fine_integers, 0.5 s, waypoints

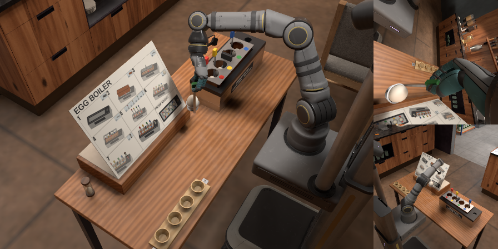R 444 139 287, 20 22 -95, -76 65 -1, 9, tips 14 28 104, 18 50 105, 3 49 105. Base. Camera -34 925 1180, 35 -54 -77, -84 -54 -1
44383,13884,28702,-11943,25973,1724,911,1356,2777,10431,1788,4970,10510,285,4925,10528,0,0,0

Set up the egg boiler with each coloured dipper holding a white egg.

47016,3488,31527,-2837,28289,215,0,1397,4077,9988,1711,4161,10214,342,4600,10361,15,2,-1
